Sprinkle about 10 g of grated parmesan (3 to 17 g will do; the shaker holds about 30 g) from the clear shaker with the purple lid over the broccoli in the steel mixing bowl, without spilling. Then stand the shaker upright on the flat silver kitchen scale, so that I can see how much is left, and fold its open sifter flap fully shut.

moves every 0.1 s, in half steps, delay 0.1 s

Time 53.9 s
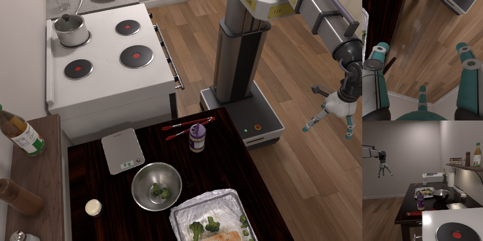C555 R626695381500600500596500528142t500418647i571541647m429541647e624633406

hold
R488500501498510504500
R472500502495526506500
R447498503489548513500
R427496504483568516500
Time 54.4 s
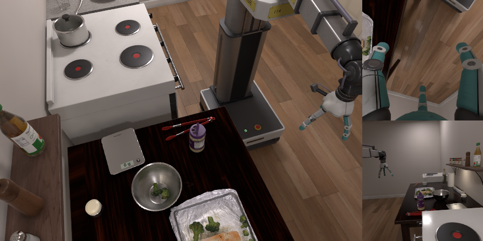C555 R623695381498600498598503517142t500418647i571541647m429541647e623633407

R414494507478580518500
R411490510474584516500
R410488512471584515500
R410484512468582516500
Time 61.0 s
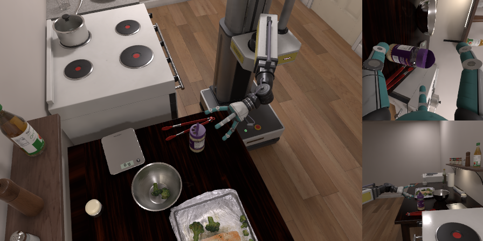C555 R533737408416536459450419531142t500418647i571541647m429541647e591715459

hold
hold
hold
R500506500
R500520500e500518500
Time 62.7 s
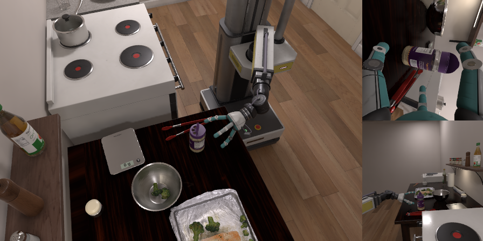C555 R533754409416536459450419531142t500418647i571541647m429541647e590732459

R443500484t500502500i499499500m501499500
R442500474t500502501i497498501m503498501
R444500473t500506502i492496503m508496503
R453500477t500502500i498499500m502499500
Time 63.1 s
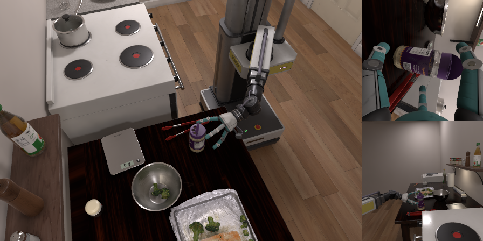C555 R521755406416536459450419531142t500420647i569540647m431540647e579732454

R466500483t500505499i497498499m503498499
R482500491t500506498i496498498m504498498
R495500497t500509499i493496499m507496499
Rt500509499i492495499m508495499
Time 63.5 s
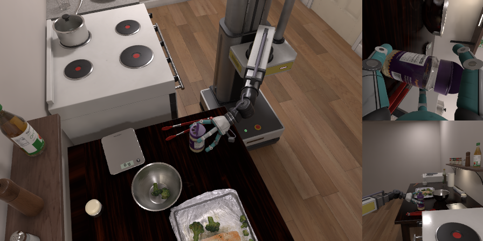C555 R515755403416536459450419531132t500426647i564537647m436537647e575732452

Rt500508500i491495500m509495500
Rt500507500i491495500m509495500
Rt500506500i490494500m510494500
Rt500506500i490494500m510494500
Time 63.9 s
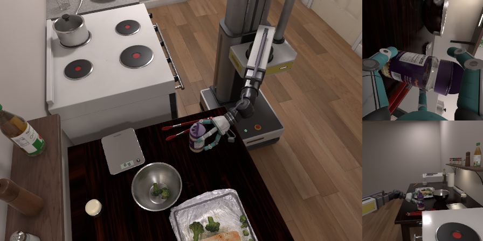C555 R515755403416536459450419531110t500436646i554531647m446531647e575732452

Rt500507500i490494500m510494500
Rt500507500i490494500m510494500
Rt500497500i499500500m501500500
Rt500500501i495498500m506496500
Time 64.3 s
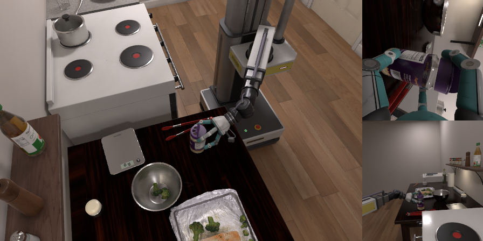C555 R515755403416536459450419531093t500442646i545525647m454527647e575732452

Rt500505501i491496499m512493499
Rt500509500i486493498m515491498
Rt500508500
Ri488495499
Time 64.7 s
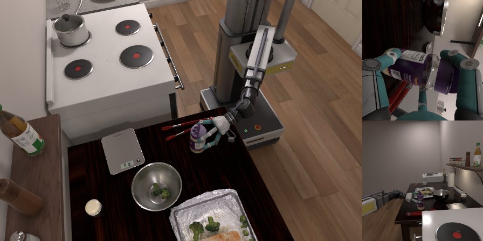C555 R515755403416536459450419531090t500443647i543523646m454526647e575732452

hold
Ri489497499
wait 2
R500494500
R500482500e499484502
R500464500e499466502
R500448500i489500499e501454503
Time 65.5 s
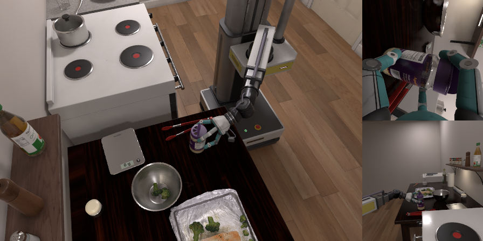C555 R515754403416536459450419531088t500444647i542521646m454525647e575731452

R500438500e501450503
R500438500m514493499e503452504
R500442500e501452503
R500452500e499452502
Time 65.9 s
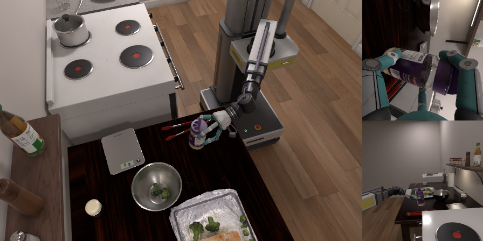C555 R515743403416535459451419532088t500444647i541522646m453525647e576722452

R500468500m515493499e498462499
hold
Ri489500499
Rm516493499
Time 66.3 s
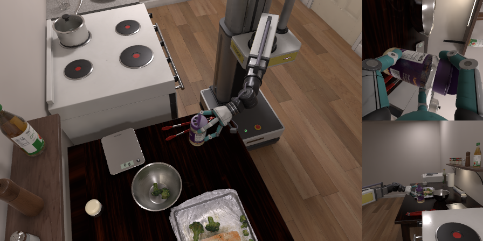C555 R515736403416536459450419531088t500444647i541522646m453526647e575714452

Rm516494499
hold
R498500499502500501500
R489500495513498506500
R474498485525496512500t499504500
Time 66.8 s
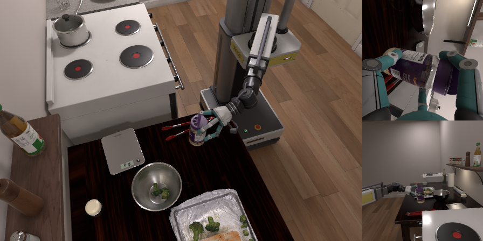C555 R515737403416536459450419530088t500445647i541523646m453526647e575714452

R450496465541492520500
R430496446554492526500t499504500
R417496433560492527500t499504500
R416494430561494525500t499504500
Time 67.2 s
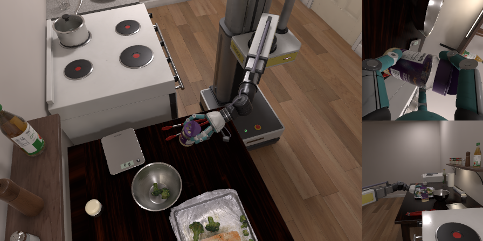C555 R504736395413535466462407501088t500445647i541523646m453526647e569714442

R417494429560494523500t499503500i489500499
R420494428558494522500t499503500
R420494426559492520500t499503500
R420492426562492519500t499503500m516494498
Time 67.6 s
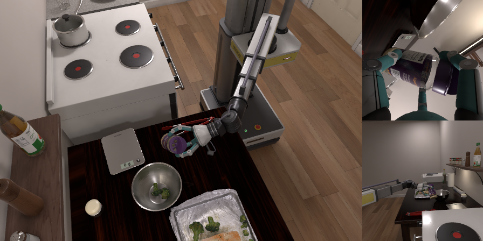C555 R487735381409533476477410462088t500444647i541523646m453526647e555714422

R422492427566492519500t499503500i490500499
R426490428569492518500t499503500
R434490435570490516500t499503500m516495499
R443490443571490514500t499503500
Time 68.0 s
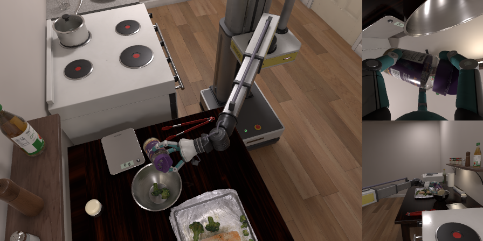C555 R472733367406531486490435425088t500444647i541523646m453526647e542714401

R456488454571490514500t499503500
R467488462569492513500t499503500i489501499m517494498
R478488476560492509500t500510500i486493498m519489498
R487492485547494507500
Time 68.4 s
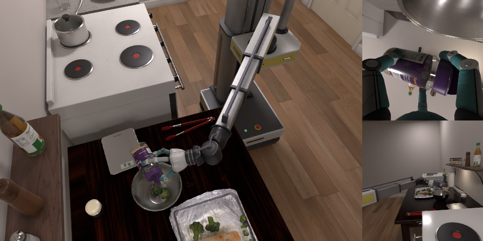C555 R463731358404527493500477403088t500445647i541523646m453527647e534714386

R495492496527496504500
Rt500509499i485494498m520490497
R502498501503500499500
hold
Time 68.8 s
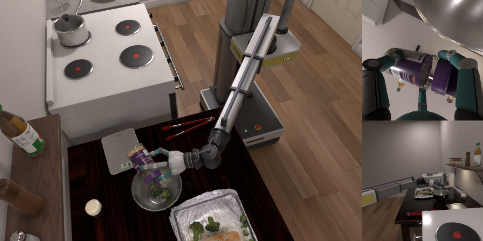C555 R462730357403525495503494400084t500448647i541520646m453526647e533715383

hold
hold
Rt500509499i485495497m521489497
hold
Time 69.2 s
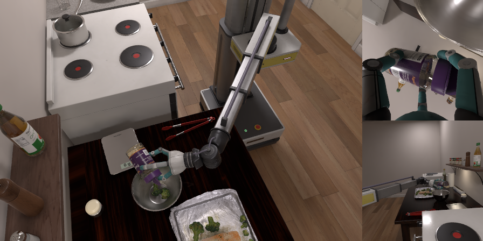C555 R462730357403526496503494400084t500448647i540519646m453526647e533714383

hold
hold
hold
hold
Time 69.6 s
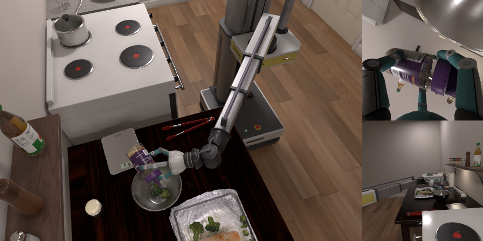C555 R462730357403526496503494400083t500449647i540518646m453526647e533714383

hold
hold
R501498498506500501500
R504492497533496505500
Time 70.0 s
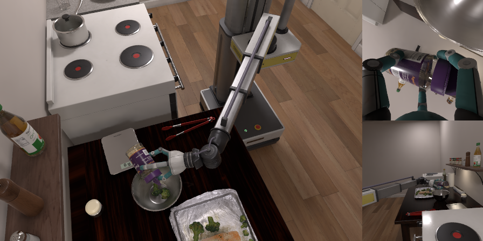C555 R462730357403526496503494400083t500449647i540518646m453526647e533714383

R507484495565492509500
R507478490583490512500
R504476482588492511500
R500476478584494510500
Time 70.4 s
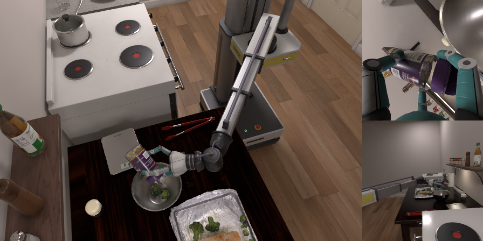C555 R463727355402520501507537407083t500449646i540518646m454526647e534714379

R500478473581496508500
R501478470577498506500
R502478468573500506500
R502484477549500504500i485497498
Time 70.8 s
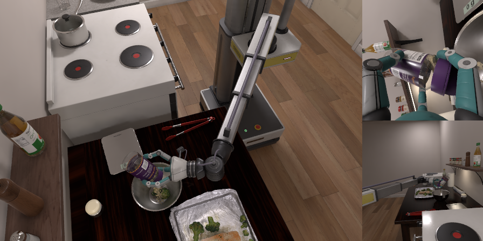C555 R464722350401513507506581441083t500449646i540518646m454526647e534714370

R500494491517500502500
R501502512479502501500
R500508522453506501500
R502512528439508502500
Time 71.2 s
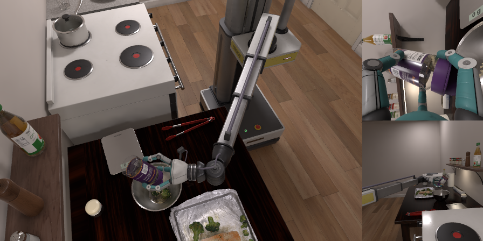C555 R464721349401512509505584446083t500449646i540518646m454526647e534714367

R503514526436508500500
R505516527424510501500
R507518526413514500500
R507520521406516501500
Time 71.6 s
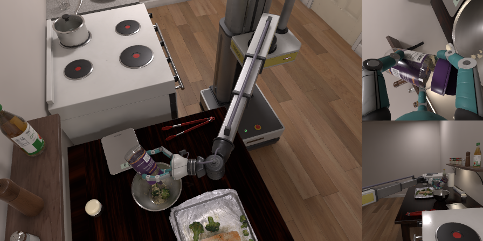C555 R464724355402516509500548413083t500449646i540518646m454526647e535714372

R508518515404516500500
R508518506407518499500
R510516498411518499500
R509516491420516499500
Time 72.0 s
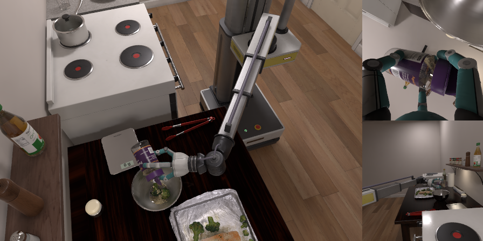C555 R466728357403522508488487402083t500449646i540518646m454526647e536714376

R507514490434514499500
R505508494461508499500
R502504496484504501500
hold
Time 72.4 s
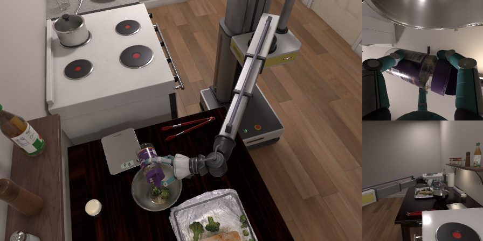C555 R467730356404526507481451415083t500449646i540518646m454526647e537714375

R500500500500500500500
hold
Ri484498498
hold
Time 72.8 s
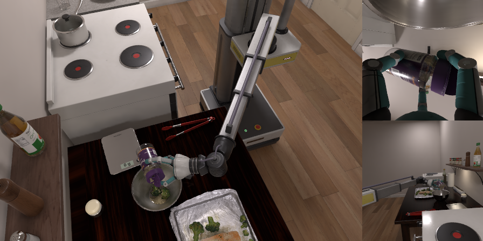C555 R467731356404526507481450415083t500449646i540518646m454526647e537715375

hold
hold
hold
hold
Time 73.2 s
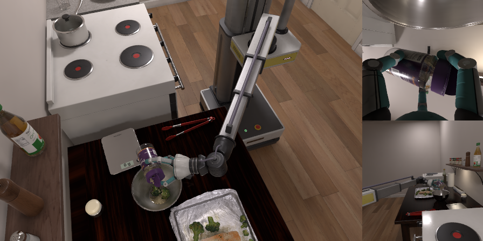C555 R467731356404526507481451415083t500449646i540518646m453526647e537715375

hold
hold
hold
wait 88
R498498499484504501500
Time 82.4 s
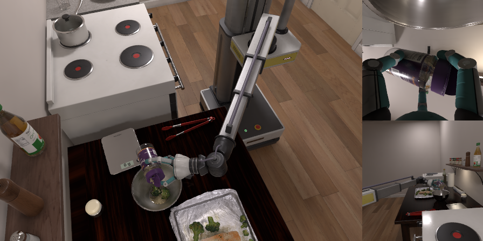C555 R467731356404526507481451415083t500449646i540518646m453526647e537715375

R496494500469508505500
R484486510449514509500
R468480525438518514500
R448478544430522517500
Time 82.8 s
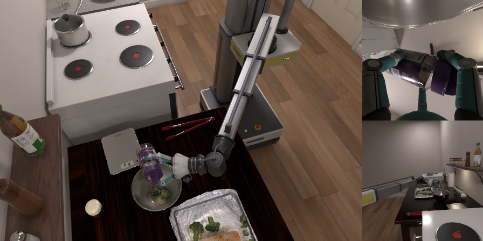C555 R465729357403524507478431431083t500449646i540518646m453526647e536714375

R434484559430524517500
R423496572431526513500
R419508576435526506500t500509499i485496497m522489497
R418522578437526501500
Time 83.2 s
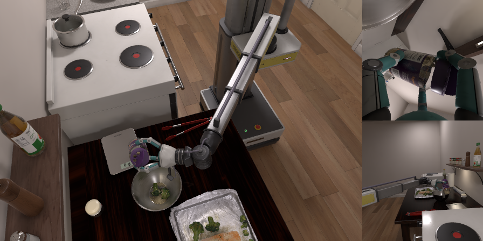C555 R452727369403519514478406475083t500449646i540518646m453526647e525714382

R420528579440526495500
R421538575444528493500
R423544572444530491500
R422548569443532490500
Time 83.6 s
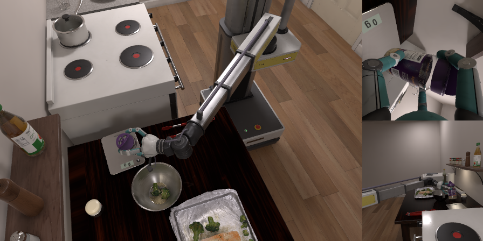C555 R435733384407531522473406519082t500450646i540518646m453526647e509714391

R424546565444532493500
R439536548452528494500
R459524529466522497500
R483510512480512499500
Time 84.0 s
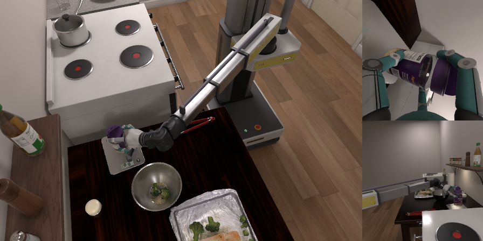C555 R422742396414544527477421557082t500450646i540518646m453526647e492715399

R493504505
hold
hold
hold
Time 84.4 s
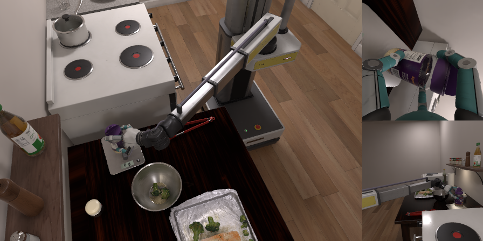C555 R420743397415546527479424562082t500450646i540518646m453526647e489714400

R503500499
hold
hold
R500500500
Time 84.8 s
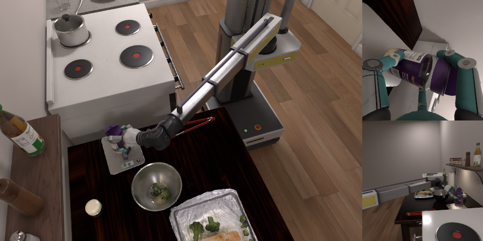C555 R421743397415546527479424562082t500450646i540518646m453526647e489714400

hold
hold
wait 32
R500502500
R500504500
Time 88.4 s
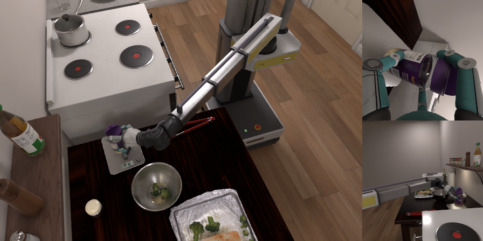C555 R421743397415546527479424562082t500450646i540518646m453526647e489714400

R500506500
R500506500
R500506500
R500506500
